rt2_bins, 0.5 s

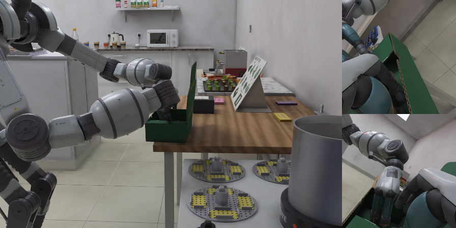R 724 -45 155, 5 58 -82, 11 81 58, 40, tips 22 29 153, 30 90 154, 6 90 154. L 711 48 74, 29 -5 -96, 2 100 -4, 12, tips 20 -41 152, 29 -72 153, 6 -75 154. Base. Camera 797 -1400 492, -5 97 -25, 100 5 -1

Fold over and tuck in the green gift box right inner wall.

0 122 73 163 137 126 130 161 128 126 128 128 128 128 128 128 128 128 128 128 128 128 128 234 128 128 128 128 128 128 128 128 128 128 128 128
